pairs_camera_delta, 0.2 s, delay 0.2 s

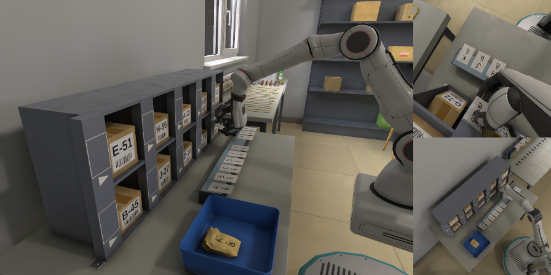R 74 -61 1228, -65 37 66, 62 76 19, 36, tips 21 38 176, 34 95 178, 9 95 178, -14 57 93, -31 56 84. Base. Camera 485, 1 -93 -36

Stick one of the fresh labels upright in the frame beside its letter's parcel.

position x=-4 y=+1 z=+3 rotation rx=+1.1 ry=-1.2 rz=+2.0 grip=+1 thumb thumb_x=+0 thumb_y=+0 thumb_z=+0 index index_x=-1 index_y=+0 index_z=-1 middle middle_x=+0 middle_y=-1 middle_z=+0 ring ring_x=+0 ring_y=+0 ring_z=+0 little little_x=+0 little_y=+0 little_z=+0 | base forward=+0 left=+0 turn_left=+0.0
